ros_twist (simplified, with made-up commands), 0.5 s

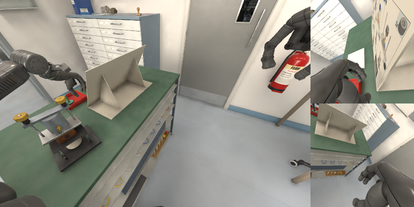R 421 -160 353, 0 0 -100, 77 64 0, 41, tips 15 18 124, 24 75 125, 6 75 126, -10 40 66, -21 39 60. L 461 555 125, 0 -1 -100, -98 -18 0, 34, tips 15 -22 124, 24 -72 125, 6 -72 125, -10 -41 66, -21 -39 59. Base. Head 18 37. Camera 116 28 463, 71 24 -66, 30 -95 -2

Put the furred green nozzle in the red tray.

right_twist: {linear: {x: 0.000, y: -0.001, z: 0.000}, angular: {x: 0.00, y: 0.00, z: 0.00}}
right_gripper: {position: 0.041}
right_thumb: {thumb_x: 0.000, thumb_y: 0.000, thumb_z: 0.000}
right_index: {index_x: 0.000, index_y: 0.000, index_z: 0.000}
right_middle: {middle_x: 0.000, middle_y: 0.000, middle_z: 0.000}
right_ring: {ring_x: 0.000, ring_y: 0.000, ring_z: 0.000}
right_little: {little_x: 0.000, little_y: 0.000, little_z: 0.000}
left_twist: {linear: {x: -0.056, y: 0.002, z: 0.243}, angular: {x: 0.00, y: 0.00, z: 0.00}}
left_gripper: {position: 0.063}
left_thumb: {thumb_x: 0.000, thumb_y: 0.018, thumb_z: 0.000}
left_index: {index_x: 0.000, index_y: -0.018, index_z: 0.000}
left_middle: {middle_x: 0.000, middle_y: -0.017, middle_z: 0.000}
left_ring: {ring_x: 0.000, ring_y: 0.000, ring_z: 0.000}
left_little: {little_x: 0.000, little_y: 0.000, little_z: 0.000}
cmd_vel: {linear: {x: 0.000, y: 0.000}, angular: {z: 0.000}}
head: {pan: 0.00, tilt: 0.00}
